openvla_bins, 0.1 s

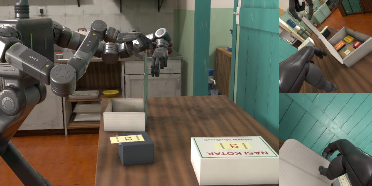R 24 -169 1622, 58 80 15, 81 -55 -19, 29, tips 15 25 124, 23 69 125, 6 69 125, -10 40 66, -22 39 60. L 83 -92 1845, -3 100 4, 19 -4 98, 89, tips 15 6 124, 24 -99 125, 6 -99 125, -10 -40 66, -22 -39 59. Base. Camera 543, -1 -97 -24

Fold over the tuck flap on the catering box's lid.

128 128 128 128 128 128 78 128 128 128 128 128 128 128 128 128 128 128 128 128 128 128 126 132 112 128 128 128 238 128 128 128 128 128 128 128 128 128 128 128 128 128 128 128 128 128 128
